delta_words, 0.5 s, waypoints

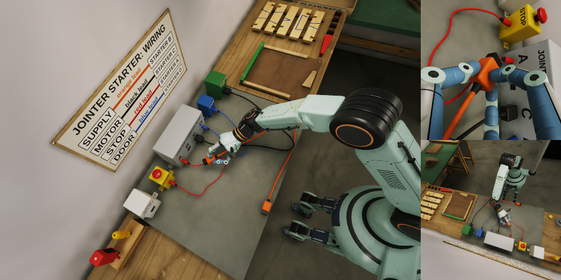R -84 790 278, -75 56 -36, -59 -31 75, 19, tips 0 -24 146, 6 4 140, -19 12 145. Base. Camera 908, -10 91 41, 99 11 0

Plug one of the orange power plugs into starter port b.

R left 34 down 5 away 25 tipaway 4 cw 21 tipleft 2 close 15t500535477i488492491m531466466 B500500500
